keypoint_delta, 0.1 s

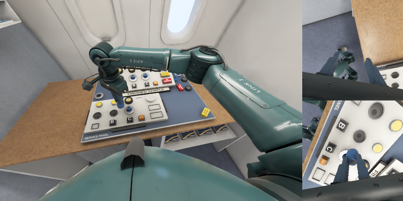R -148 341 317, 1 100 -1, -83 1 56, 19. L -461 271 73, 0 100 0, 28 0 96, 60. Base. Head -7 47. Camera 467, 0 73 68, 100 0 0

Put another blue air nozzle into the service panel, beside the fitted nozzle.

R469517490483500511513499490 L500500500 B500500500
